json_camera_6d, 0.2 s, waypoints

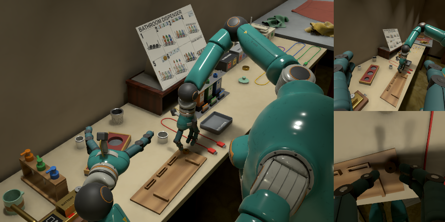R 74 130 1484, -1 84 55, 70 -39 60, 36, tips 0 -27 145, 12 26 147, -12 26 147. L -117 59 916, 9 -48 87, 100 1 -10, 126, tips 0 75 145, 12 -74 147, -12 -74 147. Base. Camera 969, 0 -84 -54
{"right": {"position": [0.074, 0.130, 1.484], "rotation": [-0.717, -0.385, 0.582, 0.697, -0.387, 0.603], "gripper": 0.036, "thumb": [0.000, -0.027, 0.145], "index": [0.012, 0.026, 0.147], "middle": [-0.012, 0.026, 0.147]}, "left": {"position": [-0.117, 0.059, 0.916], "rotation": [-0.041, -0.877, -0.479, 0.995, 0.007, -0.097], "gripper": 0.126, "thumb": [0.000, 0.075, 0.145], "index": [0.012, -0.074, 0.147], "middle": [-0.012, -0.074, 0.147]}, "base": [0.000, 0.000, 0.000]}

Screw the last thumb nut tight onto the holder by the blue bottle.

{"right": {"position": [0.074, 0.147, 1.495], "rotation": [-0.711, -0.392, 0.584, 0.703, -0.379, 0.601], "gripper": 0.035, "thumb": [0.000, -0.027, 0.145], "index": [0.012, 0.025, 0.146], "middle": [-0.012, 0.026, 0.147]}, "left": {"position": [-0.117, 0.059, 0.916], "rotation": [-0.041, -0.877, -0.479, 0.995, 0.006, -0.097], "gripper": 0.126, "thumb": [0.000, 0.075, 0.145], "index": [0.012, -0.074, 0.147], "middle": [-0.012, -0.074, 0.147]}, "base": [0.000, 0.000, 0.000]}
